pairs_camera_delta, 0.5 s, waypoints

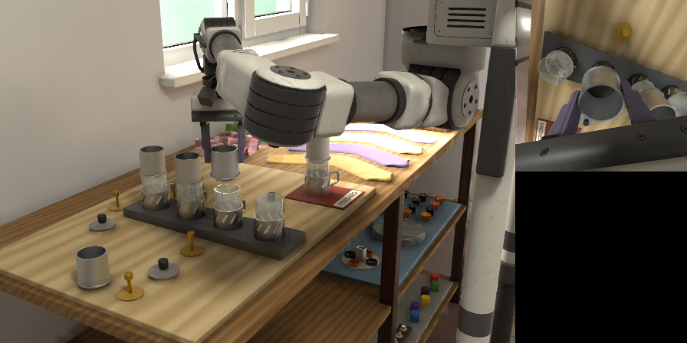R -63 -30 1149, 2 94 33, -100 2 2, 52. Base. Camera 540, -2 -94 -33

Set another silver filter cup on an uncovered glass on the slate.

position x=+2 y=+25 z=+30 rotation rx=+0.3 ry=+0.0 rz=+0.0 grip=+12 | base forward=+0 left=+0 turn_left=+0.0
